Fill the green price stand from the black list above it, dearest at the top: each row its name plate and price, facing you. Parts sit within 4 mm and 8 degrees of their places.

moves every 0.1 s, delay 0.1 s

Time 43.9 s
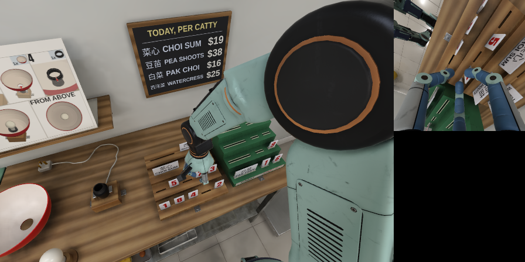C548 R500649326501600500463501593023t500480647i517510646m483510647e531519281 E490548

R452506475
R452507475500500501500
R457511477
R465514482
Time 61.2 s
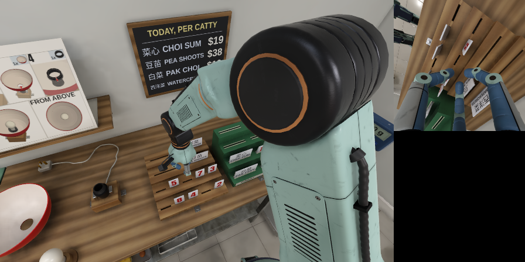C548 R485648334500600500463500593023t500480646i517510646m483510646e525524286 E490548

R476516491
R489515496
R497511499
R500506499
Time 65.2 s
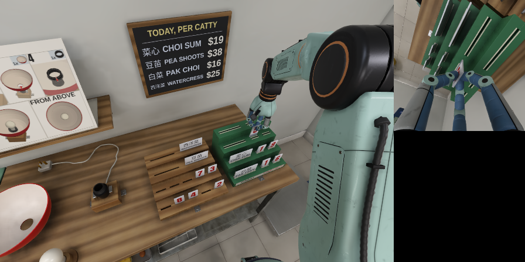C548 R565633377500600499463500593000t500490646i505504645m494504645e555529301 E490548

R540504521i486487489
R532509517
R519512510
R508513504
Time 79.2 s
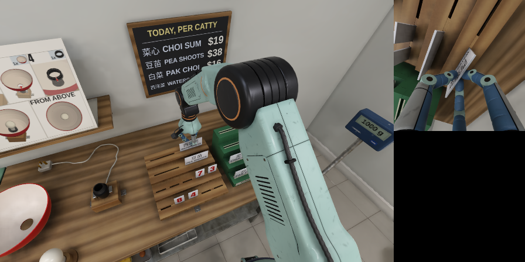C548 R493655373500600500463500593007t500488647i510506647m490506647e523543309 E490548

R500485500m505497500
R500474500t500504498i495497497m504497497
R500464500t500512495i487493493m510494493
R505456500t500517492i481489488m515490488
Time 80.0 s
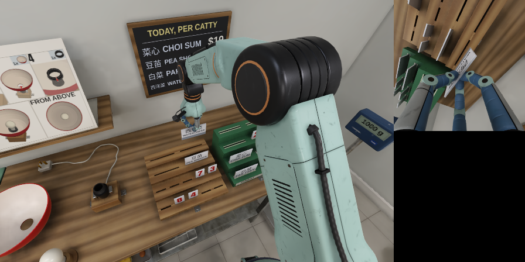C548 R499630373500600500463500593000t500490646i506504646m494504646e530532300 E490548

R551488497
R554495497
R555500497
R553508497
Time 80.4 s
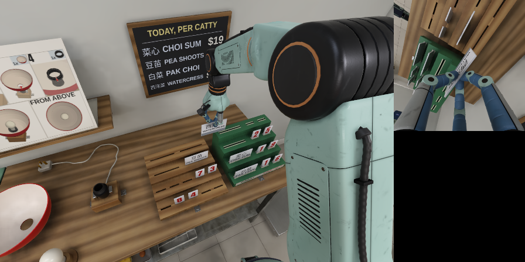C548 R520623372500600500463500593000t500490646i506504646m494504646e540525295 E490548

R548515497
R535523498i484486487
R519527499
R509525500
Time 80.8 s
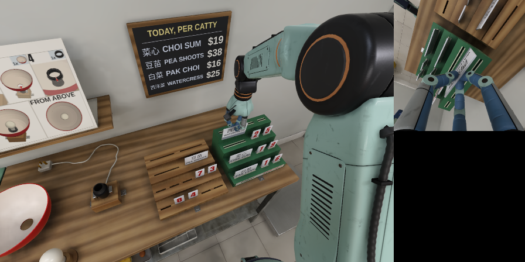C548 R540629371500600500463500593000t500490646i506504646m494504646e546525295 E490548

R503518500500500500500m516487488
R500511500
R499506500
hold
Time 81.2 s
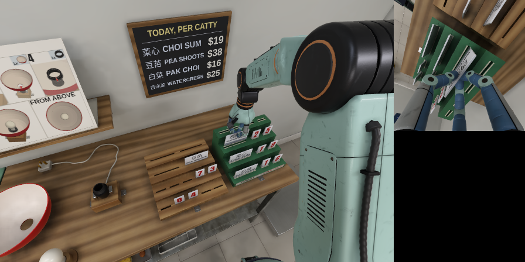C548 R543638370500600500463500593000t500490646i506504646m495504646e547528299 E490548

hold
Ri485486487m515487487
hold
hold
R499502499501499497500
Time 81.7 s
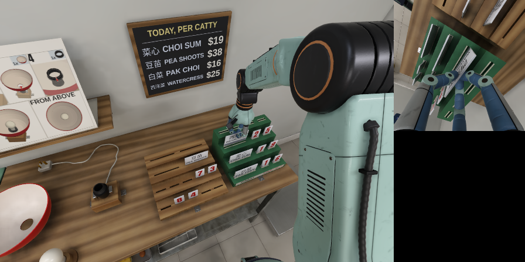C548 R542638370500600500463500593000t500489646i506504646m495503646e547528299 E490548

R498504498502497494500
R497505499t500517490i485485488m514487488
R499506500501499498500
R501508501500500500500
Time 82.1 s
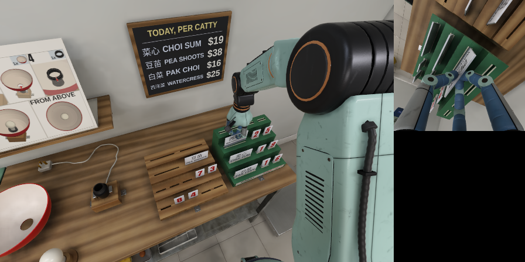C548 R542640370505600502461501592000t500489646i506503646m495503646e546527299 E490548

R501510501499500501500
R501510501498500503500
R502509502498500504500
hold
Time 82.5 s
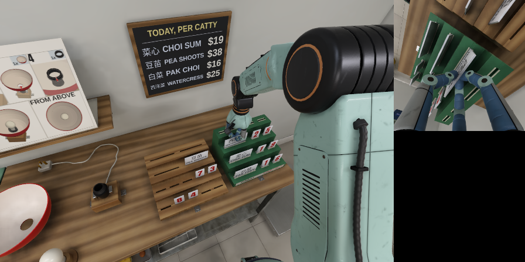C548 R542644370504600500461501592000t500489647i506503646m494503646e546529301 E490548

R501502500i486485488m514488489
hold
hold
Rt500514493i489490492m510491492
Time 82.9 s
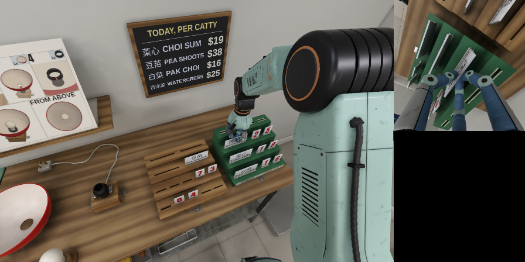C548 R543645371502600499461501592000t500489647i506503646m494503646e546530302 E490548

R500501500t500505498i496496498m504497498
Rt500499500i501500500m499500500
R500500500t500497500i503501500m497501500
R500495500t500495499i505502499m496502499
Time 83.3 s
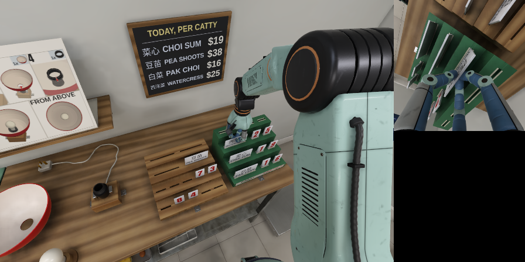C548 R543645371502600499461501592003t500487647i507504646m493504647e546530302 E490548

R500488500t500491499i510505500m491505500
R499480500t500491499i510506500m491506500
R498475499t500497500i507504501m493504501
R493476494
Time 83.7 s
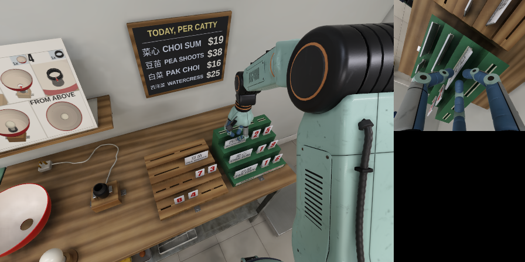C548 R542639371502600500461501592022t500478646i515509646m485508646e547528300 E490548

R486479486
R474490476
R466500469499501501500
R462508465
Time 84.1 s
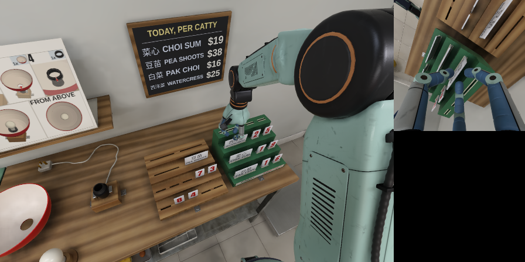C548 R534633363502600500461501592023t500480646i517510646m484509647e545523292 E490548

R462513465
R461516464500500500500
R462516465
R462516465500501501500
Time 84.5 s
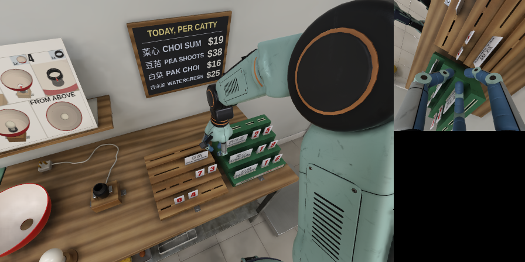C548 R517638347502600499462501592023t500480646i517510646m483509647e539520286 E490548

R462516465
R462516465500501501500
R462516464
R462516464
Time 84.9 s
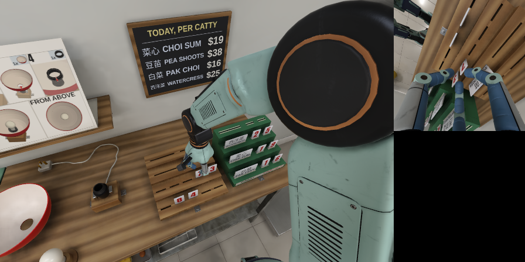C548 R500645331501600500463501593023t500480646i517510646m483509647e533519282 E490548

R463517466
R467519470500501501500
R473520476
R483519484
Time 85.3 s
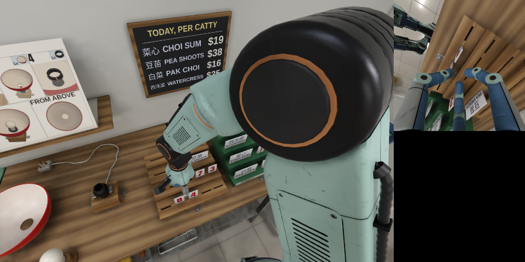C548 R485653317501600500464500593023t500480646i517510646m483509647e524521281 E490548

R493515494
R499510499
R500506500
R500503500
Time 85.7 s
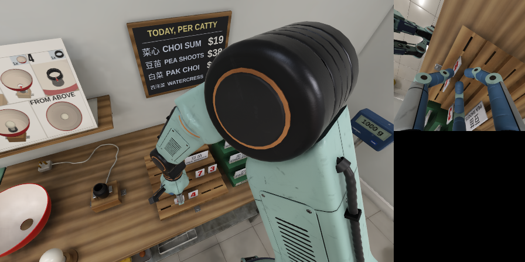C548 R482659314500600500464500593023t500480646i517510646m483509647e519524283 E490548

hold
hold
R500508500500499500500t500504500i496498500m504498500
R500516499
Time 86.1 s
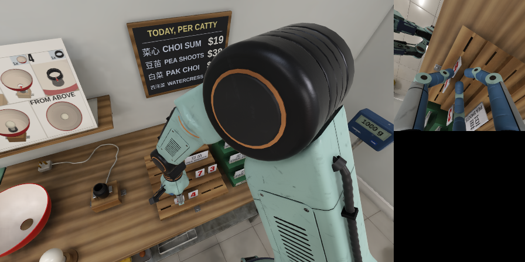C548 R482660314500600500464500593023t500480646i517510646m483509647e518525284 E490548

R500516499t500505500i496498500m504498500
R500511499t500504500i496498500m505497500
R501507499t500504500i496498500
R501504499t500504500i496498500m505497500
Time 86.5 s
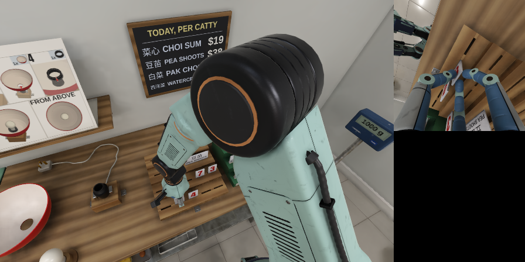C548 R482666314500600500463500593012t500486646i513507647m488507647e515528287 E490548

R501503499t500504500i496498500m505497500
R500501499t500501500i496497500m505497500
R500493500t500499500i495497500m500500499
R500484500i495497500m499500499
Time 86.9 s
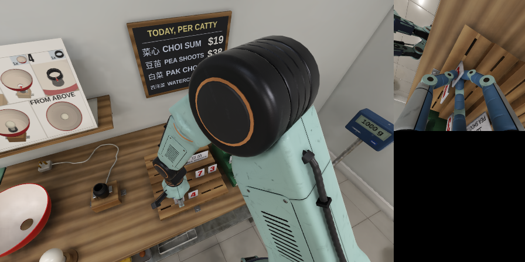C548 R482667313500600500463500593005t500487647i509506647m492505648e515528287 E490548

R500473500t500504498i497498497m505497497
R501463500t500511495i490494492m513492493
R503454502t500516492i484490487m520488487
R507451506t500517491i481489486m521487485
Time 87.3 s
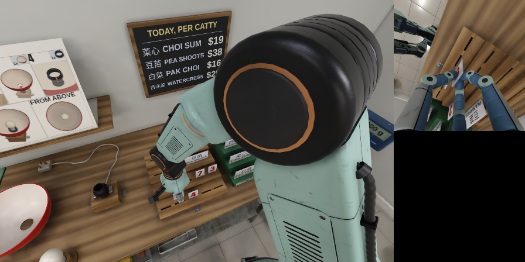C548 R483653314500600500463500593001t500488646i506504646m494504646e521522281 E490548

R517455516m520488486
R527463525
R533472531
R537478534
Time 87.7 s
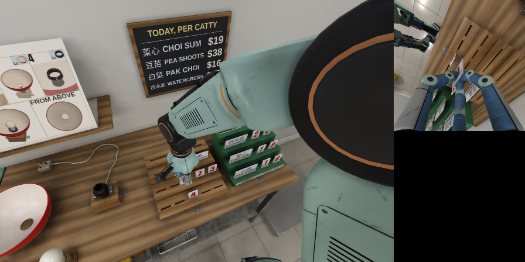C548 R491635322500600500463500593000t500489646i506504646m495504646e533515273 E490548

R540484536
R541488537
R541491537
R542493538
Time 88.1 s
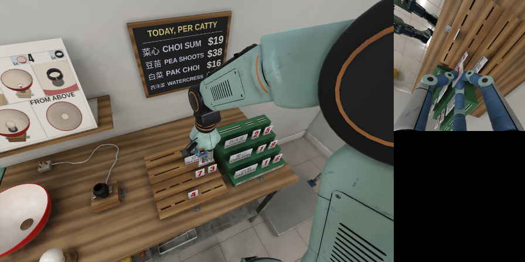C548 R509628337500600500463500593000t500489646i506504646m495504646e539514274 E490548

R542494538
R541493538
R542493538
R542493538
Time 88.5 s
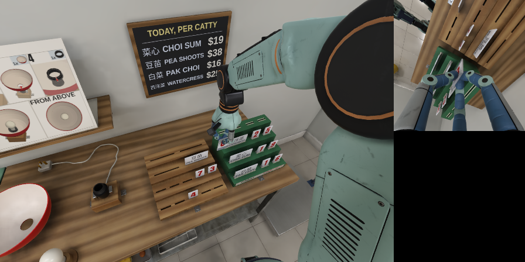C548 R527625354500600499463500593000t500489646i506504646m495504646e543517281 E490548

R541494537
R541494537
R541494537
R542493538
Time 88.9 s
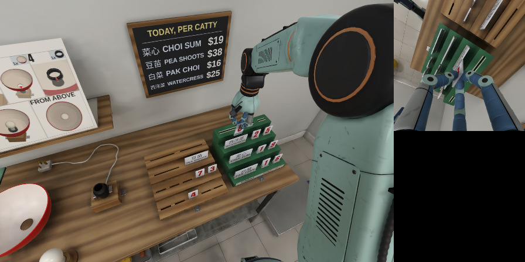C548 R545621370500600500463500593000t500489646i506504646m495504646e548522291 E490548

R542493538
R541494537
R541498537500501500500
R540503536
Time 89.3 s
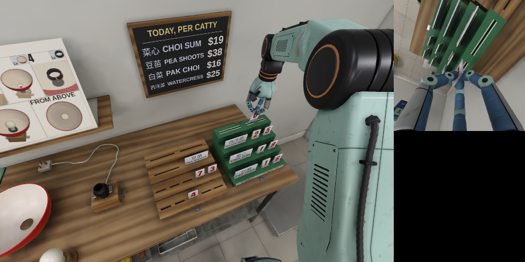C548 R563619387500600499463501593000t500489646i506504646m495504646e554531303 E490548

R534512531
R526519523
R514520513
R504516505
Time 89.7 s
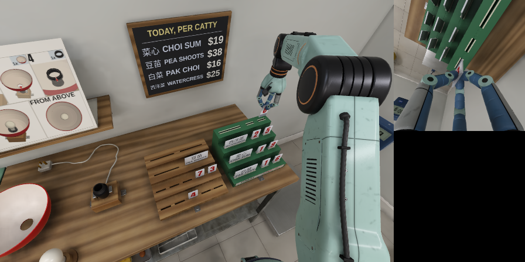C548 R577624399500600499464501593000t500489646i506504646m495504646e562544315 E490548

R500511501
R500507500
R500504500
hold
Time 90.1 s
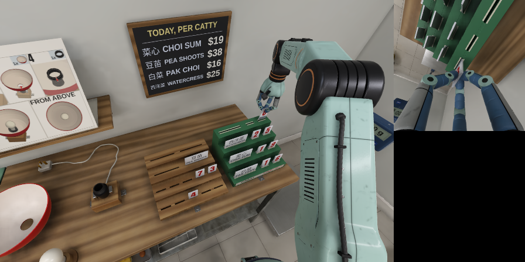C548 R577629400500600499464501593000t500489646i506504646m495504646e563547317 E490548

hold
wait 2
R500501500501501499500
R500503501501503499500
R500505501
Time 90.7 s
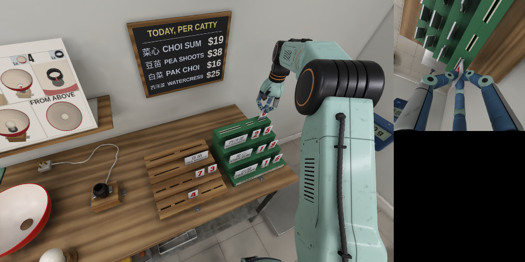C548 R577629400501600500464500593000t500489646i506504646m495504646e562547316 E490548

R500507500
R499508500500500499500
R498509500500500498500
R498509500500500497500
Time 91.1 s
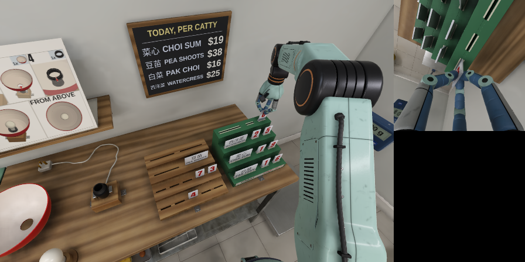C548 R577632400502600500466500594000t500489646i506504646m495504646e562547317 E490548

R499508500
R500505500500500499500
R500501500
hold
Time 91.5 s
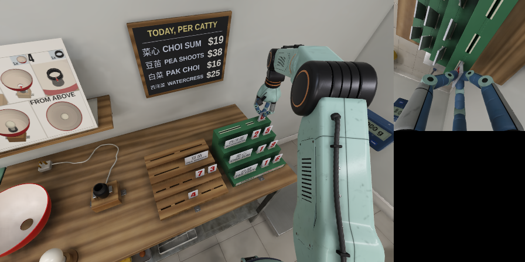C548 R577635400505600500466501594000t500489646i506504646m495504646e561548317 E490548

hold
R500501500t500512494i486492491m515491490
Rt500504498i495497497m505497497
Rt500499500i501501500m499500500
R500499500t500497500i503502500m497501500
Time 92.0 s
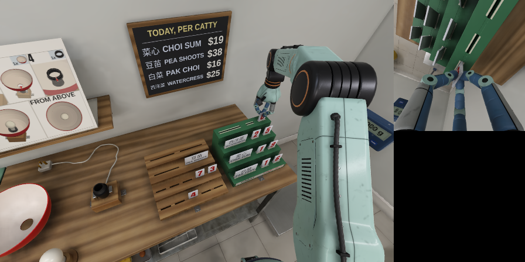C548 R577635400505600500466501594001t500488647i507504646m495504646e561548318 E490548

R500494500t500495500i504502500m496502500
R500488500t500491499i508504500m490505500
R500483500i508504500m490505500
R498480498t500497500
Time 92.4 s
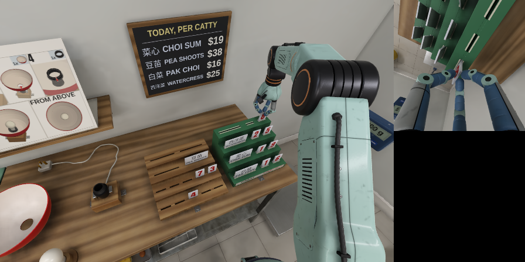C548 R576632400505600500466501594014t500481646i512507646m489507646e561547317 E490548

R490481492
R481486483i502501501
R470495474
R463502469500499501500
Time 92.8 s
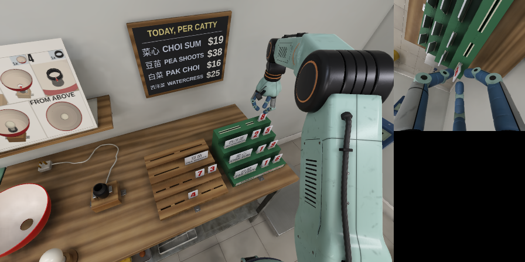C548 R571625395505600501466501594023t500480646i517509646m483510646e559541312 E490548

R461505466
R461506465499499501500
R461507466
R461507466499499502500
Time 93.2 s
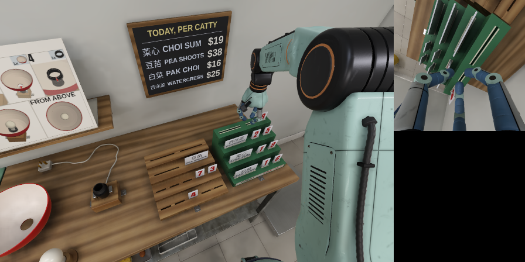C548 R554628380504600501465501594024t500480646i518510647m483510646e551530302 E490548

R461506466
R461506466
R460507466500499501500
R461509466
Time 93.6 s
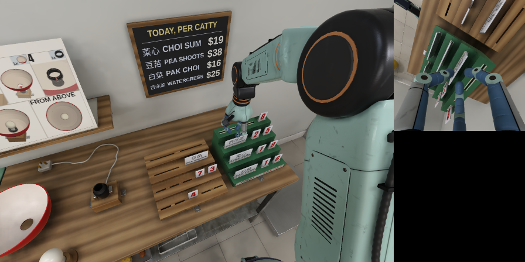C548 R536631365502600500464500593024t500480646i518510647m483510646e545523292 E490548

R462513466499499502500
R463517468
R470524474
R478531481
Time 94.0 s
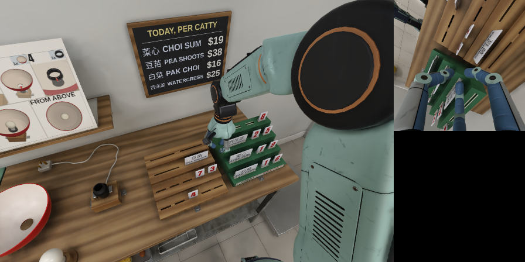C548 R520637351501600500463500593024t500480646i518510647m483510646e540520286 E490548

R488535490
R496534497
R500526499
R500517500
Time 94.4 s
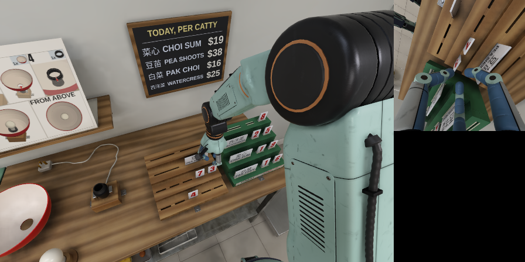C548 R516652346501600499463501593024t500480646i518510647m483510646e536524291 E490548

R500510500
R500506500
hold
hold
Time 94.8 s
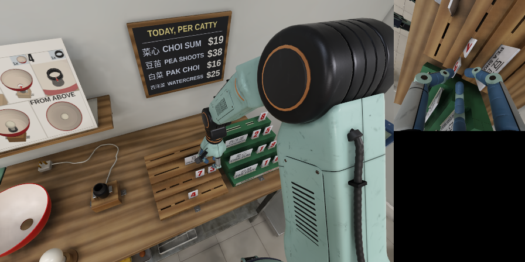C548 R516656346500600500463500593024t500480646i518510647m483510646e535526295 E490548

hold
R501509500t500505500i495498500m503498500
R502517500
R501516501i495497500m503498500
R501511500t500505500i495497499m504497500
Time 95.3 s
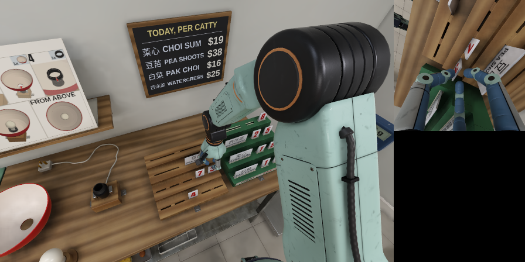C548 R516659346500600500463500593018t500483646i515509647m485509646e534528297 E490548

R501507499t500505500i495497499
R500504498i495497500m504498500
R500502499t500505500m504498500
Rt500499500i501500500m504498500
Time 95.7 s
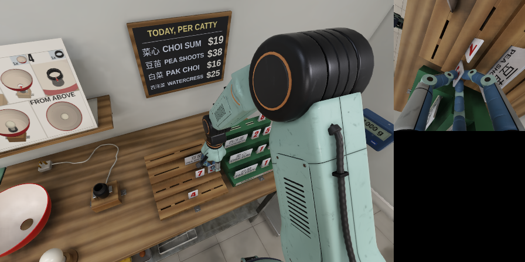C548 R516663346500600500463500593008t500488647i510506646m488507647e534530299 E490548

R500495500t500499500m504497500
R500487500m505496499
R500476500m505496500
R500467500t500504498i496498498m503498498
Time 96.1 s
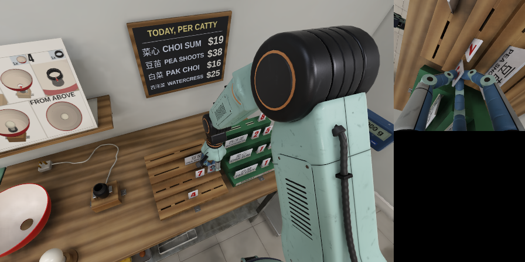C548 R516660346500600500463500593007t500487647i510506647m492505647e534528297 E490548

R500459500t500511494i489493493m509494493
R501452501t500517491i482489488m516490487
R504452504t500517490i483489488m517489486
R510455510t500516492i483490489m516489488
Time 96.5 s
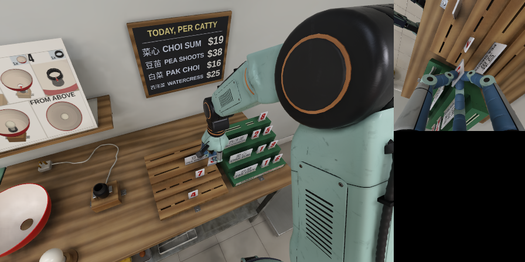C548 R516643346500600500463500593001t500489646i507505645m495504645e538521287 E490548

R519463520
R527472528
R532481534
R534488536
